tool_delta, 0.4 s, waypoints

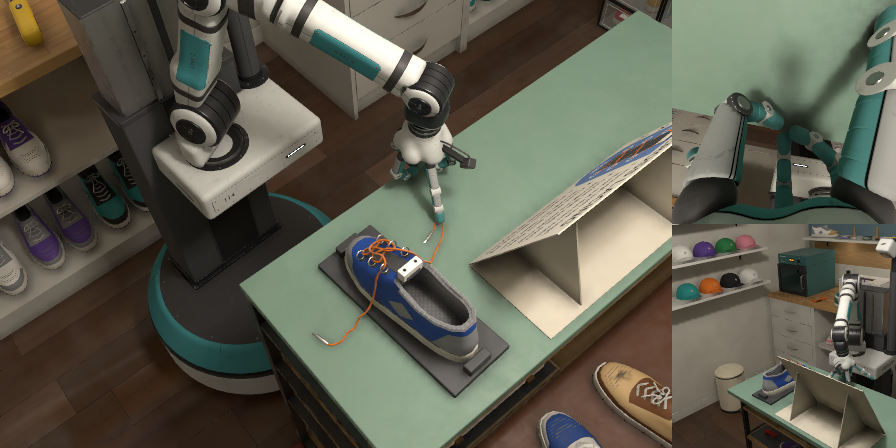R 71 1099 903, -4 99 14, -100 -5 6, 12, tips 0 -14 132, 113 -37 129, 8 12 132, -8 11 132, -112 -36 130. Base. Camera 1114, -7 81 58, 100 8 0

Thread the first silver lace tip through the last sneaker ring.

R499500501500499500501t500500500i498501502m500500500r500500500l500500500 B500500500
